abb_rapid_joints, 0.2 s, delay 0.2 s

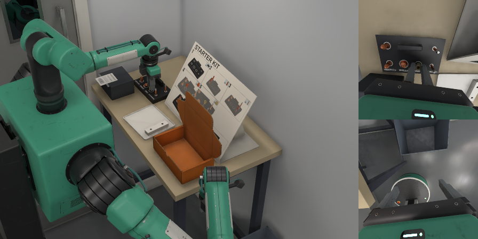R joints 31 41 -56 113 -132 95 -123, 460 -198 4, 0 0 -100, 0 -100 0, 110. L joints 45 47 -39 66 58 -90 -2, 653 515 44, 0 0 -100, -13 -99 0, 17. Torso joints 745. Base. Camera -272 -1095 1436, 42 63 -65, 83 -56 0
T_ROB_R: MoveAbsJ [31.5,41.1,-56.4,113.1,-131.7,95.0,-123.0], vmax, fine, tool0;
T_ROB_R: g_MoveTo 110.0;
T_ROB_L: MoveAbsJ [44.7,47.1,-39.4,66.1,58.1,-89.8,-1.6], vmax, fine, tool0;
T_ROB_L: g_MoveTo 16.7;
Set_torso [745.2];
Set_base [0.0,0.0,0.0];

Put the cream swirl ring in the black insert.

T_ROB_L: MoveAbsJ [44.2,46.6,-39.5,65.4,57.8,-88.9,-1.8], vmax, fine, tool0;
T_ROB_L: g_MoveTo 8.9;
Set_base [0.0,-0.1,0.0];
